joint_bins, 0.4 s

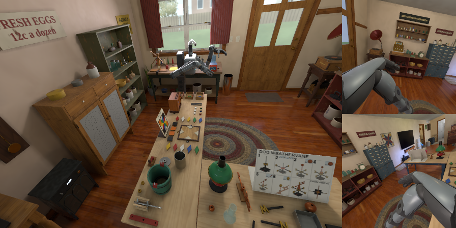R joints -61 47 84 141 -103 59 -93, 350 -444 365, 76 26 -60, 34 -94 3, 96, tips 17 -13 122, 29 106 123, 6 107 125, -18 107 121. L joints 37 20 13 129 -142 96 -124, 524 88 421, 36 -69 -63, -93 -28 -22, 96, tips 17 13 122, 29 -106 123, 6 -107 125, -18 -107 121. Torso joints 618. Base. Camera 275 -2298 1074, -22 78 -59, 97 20 -11

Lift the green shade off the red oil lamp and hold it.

128 127 128 128 129 128 127 255 128 128 128 128 128 128 128 128 128 128 128 128 128 128 128 129 128 128 128 255 128 128 128 128 128 128 128 128 128 128 128 128 128 224 128 130
